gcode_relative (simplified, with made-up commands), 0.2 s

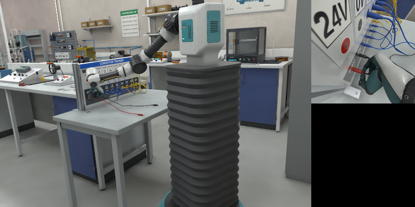R 358 -703 863, 34 -36 -87, -92 -33 -23, 0, tips 17 37 106, 19 54 109, 6 45 63, -10 43 55, -22 42 51. Base. Camera 977 1039 1256, -53 -81 -25, -83 56 -6

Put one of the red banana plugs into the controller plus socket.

G91 G1 X0.4 Y0.3 Z0.0
M100 (base) 0.1 -0.3 0.0
